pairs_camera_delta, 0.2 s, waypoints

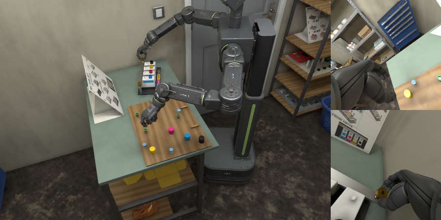R -175 -395 1911, 7 72 69, -98 -9 19, 20, tips 13 21 104, 20 56 106, 5 53 104, -8 36 47, -18 35 43. L -76 60 1250, 7 72 69, 88 -37 29, 39, tips 13 -13 104, 19 -64 105, 5 -65 105, -9 -34 56, -18 -33 50. Base. Camera 1127, -7 -72 -69

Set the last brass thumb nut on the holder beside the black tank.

R: position x=+0 y=+1 z=+1 grip=-14 thumb thumb_x=+2 thumb_y=+18 thumb_z=-5 index index_x=-2 index_y=-13 index_z=-4 middle middle_x=+0 middle_y=-4 middle_z=-1 ring ring_x=+0 ring_y=+0 ring_z=+0 little little_x=+0 little_y=-1 little_z=+1 | L: position x=+0 y=+0 z=+0 rotation rx=+0.0 ry=+0.1 rz=+0.1 grip=-1 thumb thumb_x=+0 thumb_y=+0 thumb_z=+0 index index_x=+0 index_y=+0 index_z=+0 ring ring_x=+0 ring_y=-1 ring_z=-1 little little_x=+1 little_y=+0 little_z=-2 | base forward=+0 left=+0 turn_left=-0.1
